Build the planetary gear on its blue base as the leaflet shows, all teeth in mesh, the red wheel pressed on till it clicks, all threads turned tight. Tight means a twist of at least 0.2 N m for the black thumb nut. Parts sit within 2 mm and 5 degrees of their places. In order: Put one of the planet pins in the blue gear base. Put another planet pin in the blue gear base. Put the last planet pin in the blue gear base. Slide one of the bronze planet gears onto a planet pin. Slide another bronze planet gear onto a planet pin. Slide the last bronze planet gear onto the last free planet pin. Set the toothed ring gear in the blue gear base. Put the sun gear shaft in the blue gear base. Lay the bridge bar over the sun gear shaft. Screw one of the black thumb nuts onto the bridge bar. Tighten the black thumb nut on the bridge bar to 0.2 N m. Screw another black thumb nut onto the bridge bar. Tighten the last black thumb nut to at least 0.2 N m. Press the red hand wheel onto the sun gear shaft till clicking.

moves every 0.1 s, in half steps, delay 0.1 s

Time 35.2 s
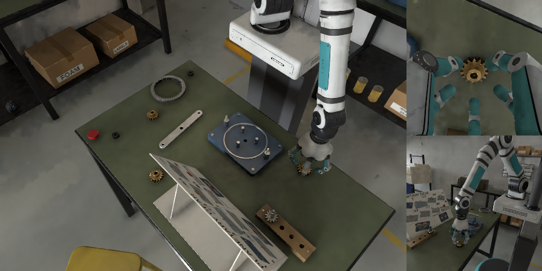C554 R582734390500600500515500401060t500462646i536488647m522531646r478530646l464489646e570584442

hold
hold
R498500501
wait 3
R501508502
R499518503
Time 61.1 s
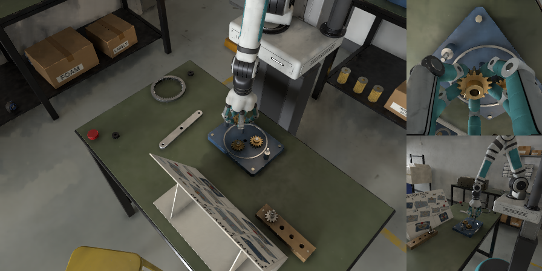C554 R528724429499600500559501419038t500473645i526492645m516522646r484522645l474492645e541566467

R508528499499498498500
hold
hold
hold
hold
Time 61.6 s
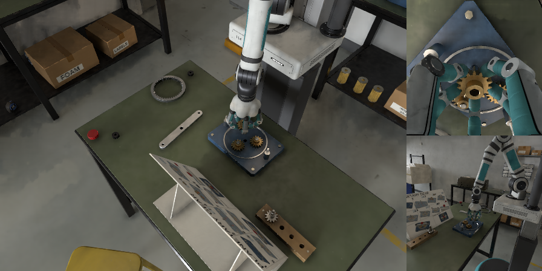C554 R530729429500600500559500419038t500473645i526492645m516522646r484522645l474492645e540570460

hold
hold
R499498504
Ri461513471r524467471l538512472
hold
R499498503
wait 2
R501500502
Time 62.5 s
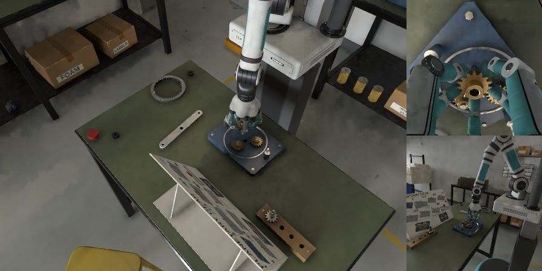C554 R530729429500600500559500419038t500473645i526492645m516522646r484522645l474492645e540570460

R501502502
R501504502500502500500
R501506502
R501506502
R501506502
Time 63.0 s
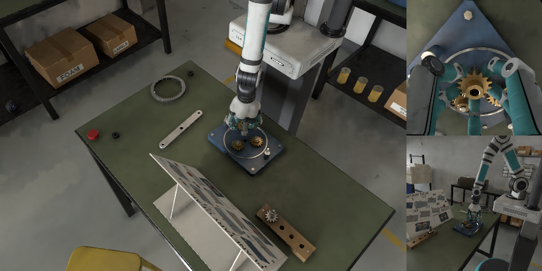C554 R530731429500600500559500419038t500473645i526492645m516522646r484522645l474492645e540571458

R501506502
R499508503
R499508503
R499508503
R501506502
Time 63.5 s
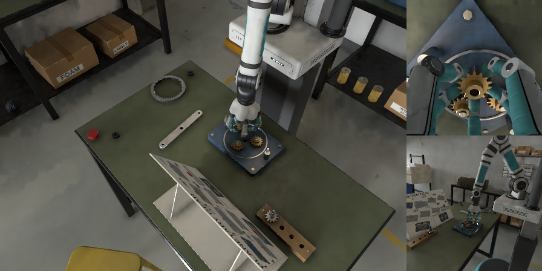C554 R530734429500600500559500419038t500473645i526492645m516522646r484522645l474492645e539573456

R501506502i462514471m476466469l538511472
R501508502
R499508503
R499508503
R501508502
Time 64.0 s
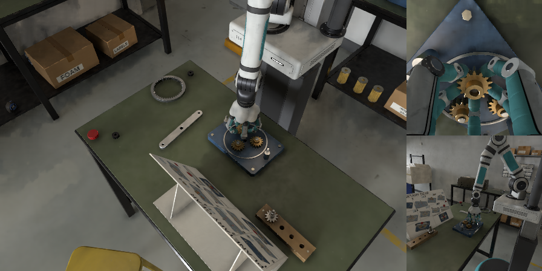C554 R530736429500600500559500419038t500473645i526492645m516522646r484522645l474492645e538575453

R501508502
R499506503
R499506503
R501504502
hold
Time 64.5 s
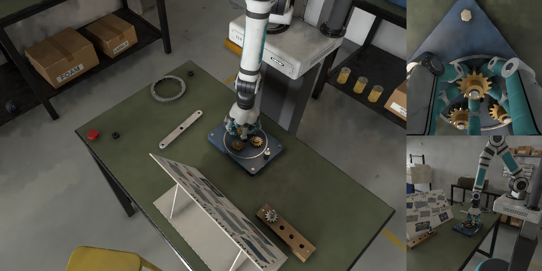C554 R530739429500600500559500419038t500473645i526492645m516522645r484522645l474492645e537577451

R499498503
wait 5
Rt500515493i478508489m486481488r514482488l521507489
Rt500499500i499500500m500499500r500499500l501500500
R501496502i501500500m500500501r500500501l500500501
Rm500500499r500500499l500500499
Rt500501499m500500499r500500499l500500499
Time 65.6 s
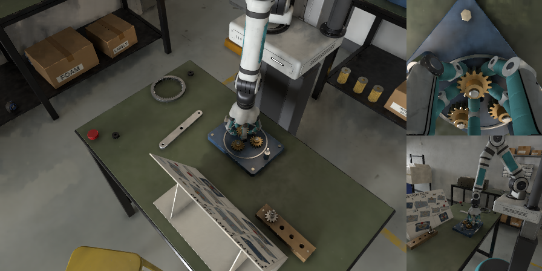C554 R530738429500600500558500419042t500470646i528491646m517523647r483523646l472491646e537577451

R499496503t500502499i498501499m499499499r501499499l502501499
R499482503t500499499i501500499m500501499r499501499l499500499
R499468504t500493500i507498500m504506500r496505500l494498500
R489456512t500487501i512496500m507510500r493510500l488496500
R474454524t500486501i513495501m508511501r492511501l487496501
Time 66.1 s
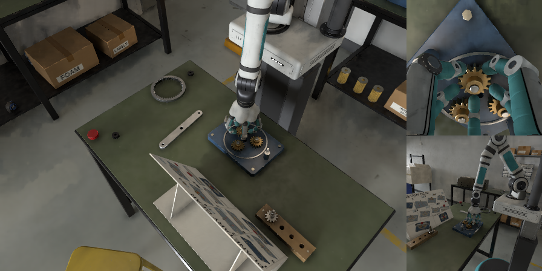C554 R530734429500600500559500419051t500466645i532490646m520527646r480527646l469490646e539572457

R451462542500502500500t500487501i512496501m508510501r493510501l488496501
R430474560500504500500t500489500i511496500m507509500r493509500l489496500
R419484571t500489500i511497500m507509500r493509500l489496500
R415490572500502500500t500489500i511496500m507509500r493510500l489496500
R413496573500502500500t500489500i511496500m507510500r493510500l489497500
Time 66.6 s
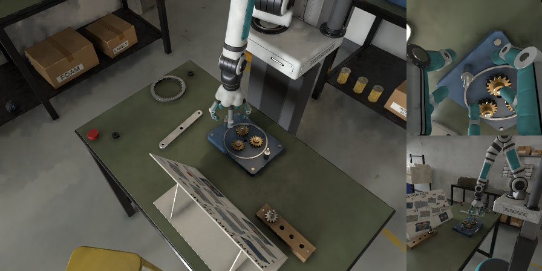C554 R515727441500600499557499418086t500448646i548484647m530541647r470541646l452484646e533568469

R414498574501504502500t500489500i511496500m507510500r493510500l489497500
R414500574t500489500i511497500m507510500r493510500l488497500
R414500574501502502500t500489500i511497500m507509500r493510500l488496500
R414500574503504501500t500489500i511497500m507509500r493509500l489496500
R414500574503504501500t500489500i511496500m507509500r493509500l489496500
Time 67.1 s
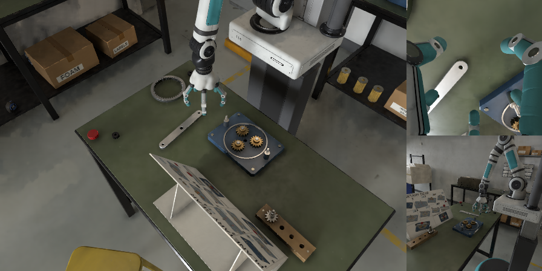C554 R492726460501600499555498417122t500430647i565479647m540555647r460556647l435479647e521568480

R414502574t500490501i511496500m506509500r494509500l489496500
R414504574501502502500t500488500i511496500m506509500r494509500l489497500
R414506574501504502500t500490500i510497500m506509500r494509500l490497500
R415510572
R421516565503502501500t500499500i503499500
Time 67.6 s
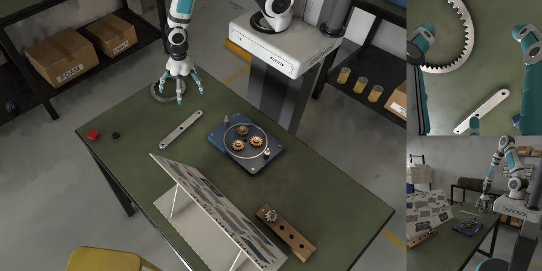C554 R469727479501600498552498415158t500411647i583473647m551570647r449570647l417473647e509571491

R433522557503502501500
R454526539
R476526523501502502500
R493516509
R499504503
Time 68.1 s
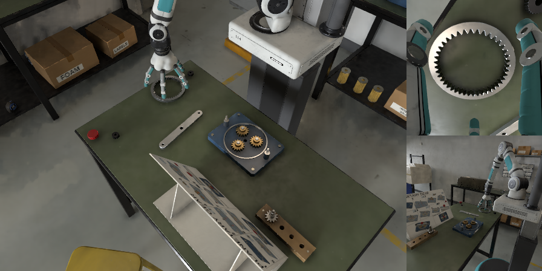C554 R454733492500600499551499414158t500410647i586472647m553573647r447573647l414472647e498578497

hold
hold
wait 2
R503498501
R504498501
hold
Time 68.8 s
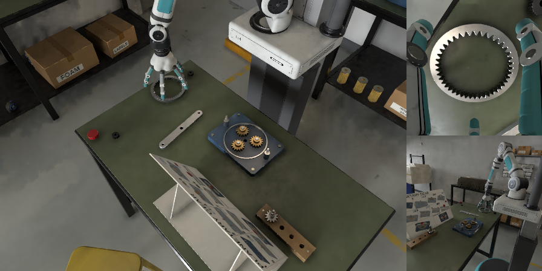C554 R454733492500600499551500414158t500410647i586472647m553573647r447573647l414472647e498579497

hold
hold
R502508499502500499500
R500520500
R500530500
R501532502
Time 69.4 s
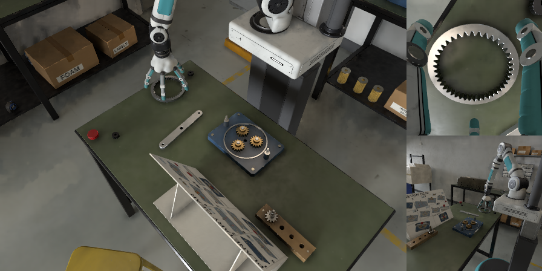C554 R454736492500600500551500414158t500410647i586472647m553573647r447573647l414472647e496580496

R501528502
R503522501t500501500i498501500m499498500r501498500l502500500
R503514501t500505500i495502500m497496500r503495500l505502500
R503506501t500508500i492503500m495493500r505493500l508502500
Rt500510499i491503499m494492499r506492499l509503499
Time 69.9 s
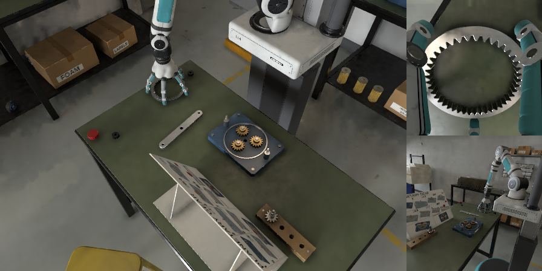C554 R454743492500600500551500414158t500412647i583473647m551571647r449571647l417473647e491585496

R503500501t500503501i496501501m498497501r503497501l504501501
Rt500515504i477507505m486481505r514480505l524508505
Rt500530504i456514502m473463502r527462502l545514502
Rt500538501i446517497m467454497r533454497l555518497
Ri446517497
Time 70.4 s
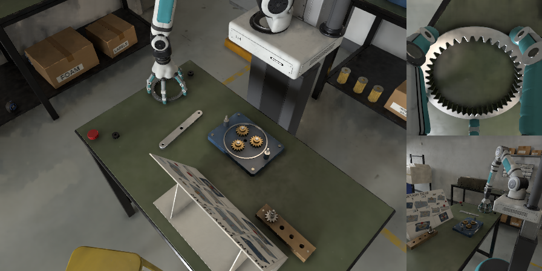C554 R454743492500600500551500414145t500419648i577475648m547565648r453565648l423475648e491585496

Rt500537501
Rl554517497
R502498499m467455497
R502486499
R504468499
R509442495500502500500
R518418485
